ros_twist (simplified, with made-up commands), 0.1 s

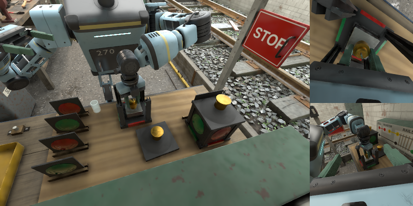R 312 -255 352, 37 92 -15, 93 -37 5, 110. L 437 13 98, 1 0 -100, -22 98 -1, 40. Base. Camera 883 -55 578, -63 25 -73, 34 94 3

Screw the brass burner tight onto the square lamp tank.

right_twist: {linear: {x: 0.000, y: 0.000, z: 0.000}, angular: {x: 0.00, y: 0.00, z: 0.00}}
right_gripper: {position: 0.110}
left_twist: {linear: {x: 0.004, y: 0.001, z: 0.002}, angular: {x: 0.04, y: 0.00, z: -1.90}}
left_gripper: {position: 0.001}
cmd_vel: {linear: {x: 0.000, y: 0.000}, angular: {z: 0.00}}
